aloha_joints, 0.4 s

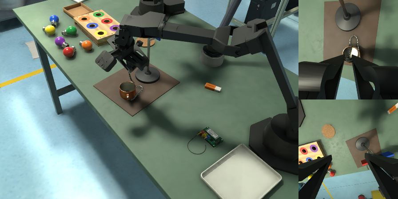R joints 63 13 62 -4 105 63, 256 -106 284, 5 -3 -100, 1 100 -3, 66. L joints 44 36 57 14 83 62, 415 61 126, -11 -23 -97, -35 92 -18, 13. Camera 697 737 707, -34 -63 -70, -90 44 3
[0.766, 0.621, 0.995, 0.245, 1.444, 1.086, 0.20, 1.106, 0.223, 1.079, -0.061, 1.840, 1.099, 1.00]

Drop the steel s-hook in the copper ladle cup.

[0.748, 0.685, 1.054, 0.252, 1.329, 1.043, 0.13, 1.106, 0.223, 1.079, -0.061, 1.840, 1.099, 1.00]
